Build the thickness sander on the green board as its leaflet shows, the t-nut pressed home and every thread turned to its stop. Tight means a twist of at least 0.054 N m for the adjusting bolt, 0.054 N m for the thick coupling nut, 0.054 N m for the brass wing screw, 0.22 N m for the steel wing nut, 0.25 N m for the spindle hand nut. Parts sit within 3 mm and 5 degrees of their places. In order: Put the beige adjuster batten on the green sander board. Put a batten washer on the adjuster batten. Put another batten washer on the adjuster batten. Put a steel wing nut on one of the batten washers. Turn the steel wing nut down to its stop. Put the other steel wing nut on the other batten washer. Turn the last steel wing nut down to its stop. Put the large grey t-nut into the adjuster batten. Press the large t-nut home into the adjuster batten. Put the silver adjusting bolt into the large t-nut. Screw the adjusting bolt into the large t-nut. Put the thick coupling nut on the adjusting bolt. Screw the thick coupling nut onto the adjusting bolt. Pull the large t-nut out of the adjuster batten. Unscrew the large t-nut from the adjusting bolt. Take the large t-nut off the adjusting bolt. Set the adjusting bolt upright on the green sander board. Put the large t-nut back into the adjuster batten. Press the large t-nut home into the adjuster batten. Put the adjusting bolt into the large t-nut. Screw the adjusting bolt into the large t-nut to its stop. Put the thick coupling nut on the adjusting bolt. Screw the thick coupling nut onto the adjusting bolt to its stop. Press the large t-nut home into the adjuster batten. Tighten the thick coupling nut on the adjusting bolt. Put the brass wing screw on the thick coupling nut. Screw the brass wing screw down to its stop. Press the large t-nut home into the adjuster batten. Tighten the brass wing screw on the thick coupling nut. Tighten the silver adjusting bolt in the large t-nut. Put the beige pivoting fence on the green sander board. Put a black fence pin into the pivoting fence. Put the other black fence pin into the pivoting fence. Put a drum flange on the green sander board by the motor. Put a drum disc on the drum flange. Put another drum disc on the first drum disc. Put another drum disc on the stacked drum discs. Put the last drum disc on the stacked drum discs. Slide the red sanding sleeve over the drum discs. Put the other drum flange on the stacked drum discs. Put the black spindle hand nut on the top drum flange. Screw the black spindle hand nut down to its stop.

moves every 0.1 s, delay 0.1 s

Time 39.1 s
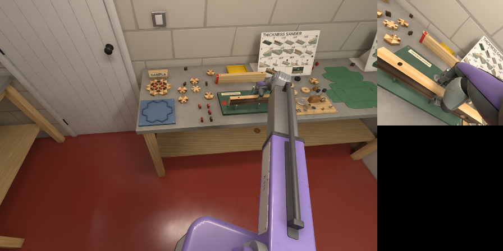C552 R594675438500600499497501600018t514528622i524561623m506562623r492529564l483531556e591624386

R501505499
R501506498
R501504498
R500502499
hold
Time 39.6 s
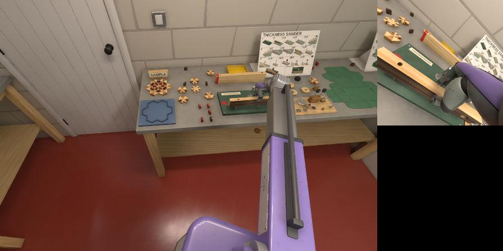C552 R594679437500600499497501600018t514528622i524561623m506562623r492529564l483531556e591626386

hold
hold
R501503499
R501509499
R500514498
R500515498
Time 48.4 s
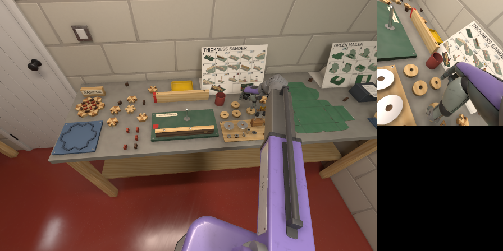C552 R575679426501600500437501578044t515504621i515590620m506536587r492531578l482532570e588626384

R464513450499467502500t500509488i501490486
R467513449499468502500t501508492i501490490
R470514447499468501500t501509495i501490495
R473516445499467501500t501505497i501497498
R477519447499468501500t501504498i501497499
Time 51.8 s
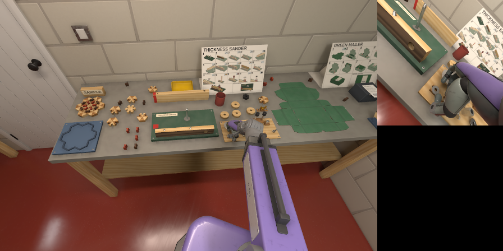C552 R552699386499600499480501598014t517524604i517570605m506536586r491532578l481532570e559642337

R500501500
hold
R501499499500500499500
hold
hold
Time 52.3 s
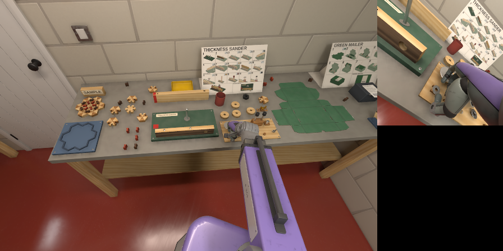C552 R552700386500600500492500600014t517524604i517570605m506536586r491532578l481532570e555643335

hold
R501504499
R501508498
R501509498
R501507499
hold
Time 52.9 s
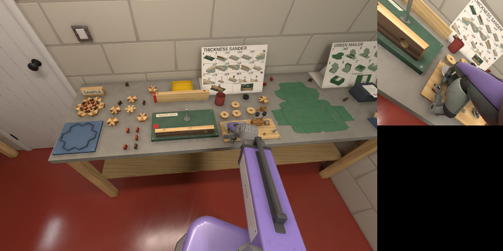C552 R552702386500600500492500600014t517524604i517570605m506536586r491532578l481532570e555645334

R500501499
hold
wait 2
Rt500503500i500497500
Rt500505500i500495500
hold
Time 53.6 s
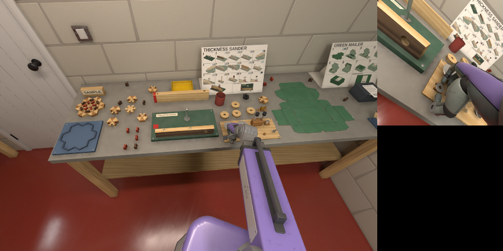C552 R552703386500600500492500600013t517525604i517570605m506536586r491532578l481532570e555646334

Ri501495499
Rt501502500i501495499
Ri501495499
Rt500498500i500499500
Rt500501499i500498499m500500498r500499498l501500499
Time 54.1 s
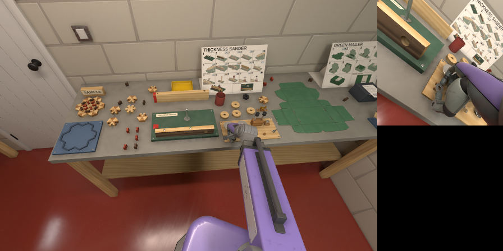C552 R552703386500600500492500600005t518529604i518563605m506536586r491532578l481532570e555646334

Rt500503499m501498496r500499496l502499496
Rt500504499i500496498m501498496
Rt500504499i501495498m500498496r500499496l502499496
Rt500504499i501494498m500498496r500499496l502500496
Rm500499496r500499496l502500496
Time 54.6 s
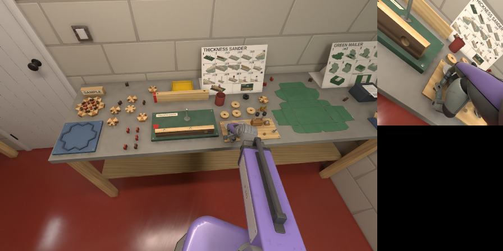C552 R552703386500600500492500600002t518531604i518562604m507534582r491530575l483531566e555646334

Ri500497499m500499496r500499496l501500497
Rt500504497i501496498m500499496r500499496l500500497
R501500500m500499496r500499496l500500497
R501497500m500499496r500499496l500500497
R501493500t500503498m500500496r500500496
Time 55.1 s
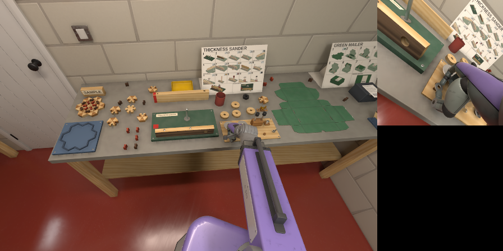C552 R552703386500600500492500600000t518532604i519562604m507532576r491529569l483531560e555646334

R500489500
R499485500m500500497r500500497l501500499
R493475504
R485465508t499502498m500500498r500500497
R471461510
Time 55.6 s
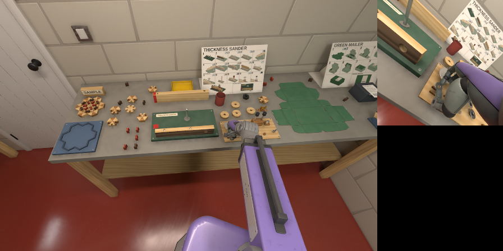C552 R551697386500600500492500600000t518533604i519562604m507532571r492528566l483531557e554640335

R460462508
R450468505
R445475501
R442484497
R440491495
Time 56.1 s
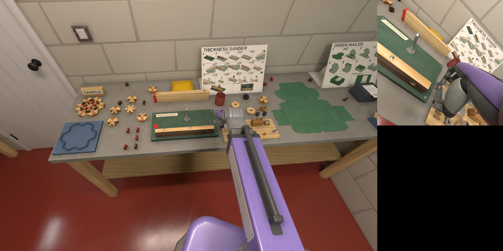C552 R530680390501600500492500600000t518533604i519562604m507532570r492528565l483531556e537627338

R441501498
R444510501
R455520503
R469525502
R485517501
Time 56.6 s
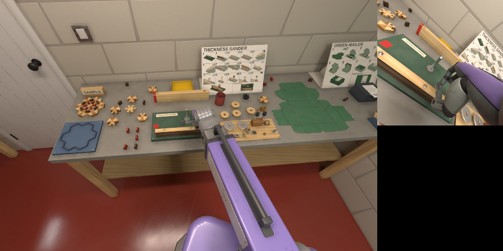C552 R502682390501600500492500600000t518533604i519562604m507532570r492528565l483531556e515629339

R495506499
hold
hold
hold
R502502498
R502505497
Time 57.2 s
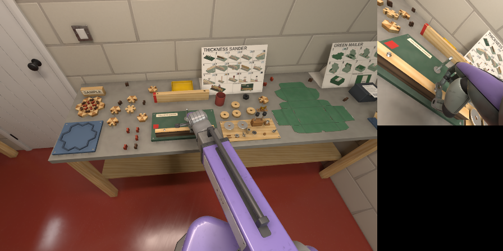C552 R498687390500600500492500600000t518533604i519562604m507532570r492528565l483531556e511633339

R502506497
R501505499
R501505499
R500506499
hold
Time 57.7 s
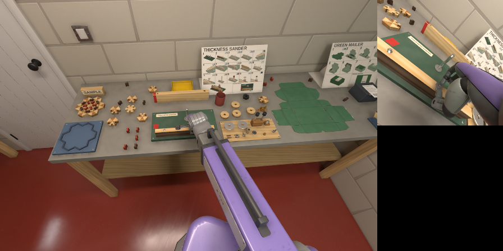C552 R498689390500600500492500600000t518533604i519562604m507532570r492528565l483531556e512635339

hold
hold
Rt500501500i500497499r500500499
Rt501500500i501500500r500500499
Rt500499500i500501500r499500500
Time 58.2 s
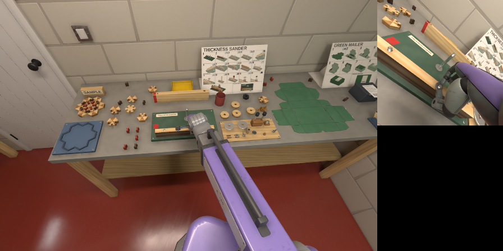C552 R498690390500600500492500600000t517533604i519562604m507532570r492528565l483531556e512636339

Rr499500500
Rt500498500i500502501r500500499
Rt500498500i500502501r500500499
Rt500495500i499506501m500500501r501500500l500500501
R501500500t500495500i498509501m500501508r500500503l499500505
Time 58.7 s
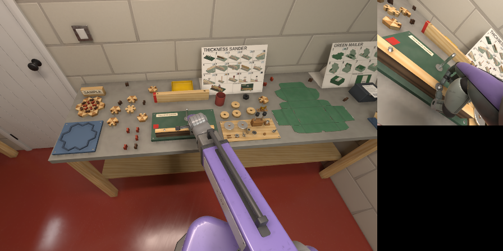C552 R498690390500600500492500600002t518531604i519563604m507532570r492528565l483531556e512636339

Ri498509501m500502509r499503507l500499507
Ri499503501m500503510r499502508l500501509
Ri500499500m499503509l500501505
Rm499502507r500500505l500501503
Rr500501503l500501502
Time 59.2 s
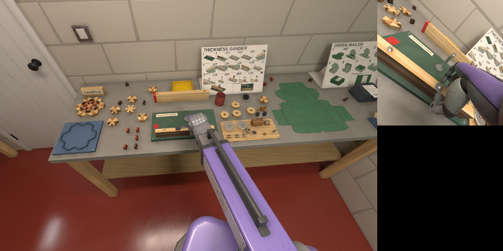C552 R498691390500600500492500600012t518526604i517571605m507535582r491530574l482531565e512636339

Ri500499500m500501502r500501503l500501502
Rl500501505
R501498499t500499500i500501500m500501501l500501504
R501492499i500501500
R502485499m500500501
R513482498
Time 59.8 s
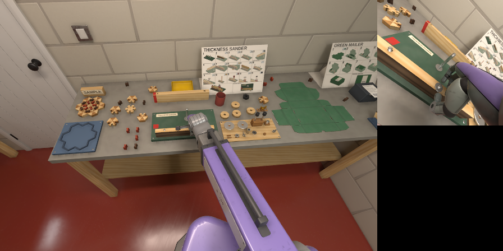C552 R498690390500600500492500600013t518525604i517571605m506536586r491531578l482532570e512635339

R527485498
R541491497
R550497498
R555502500
R556504503
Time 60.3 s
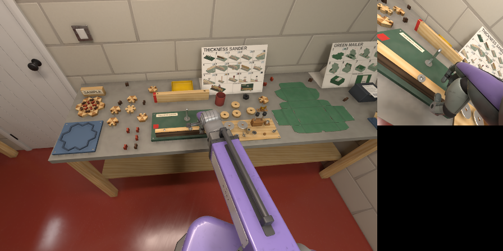C552 R513684389500600500492500600014t518525604i517571605m506536587r491531579l482532570e524630337

R555505503
R555506501
R554507498
R555507495
R554508493
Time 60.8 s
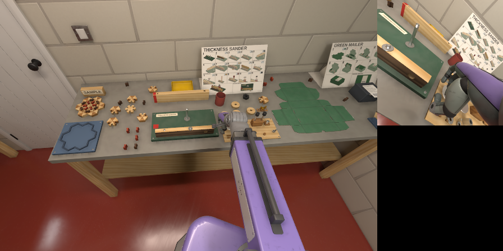C552 R540687390499600500492500600014t518525604i517571605m506536587r491531579l482532570e546633337

R551511491
R540517493
R528520495
R514514498
hold
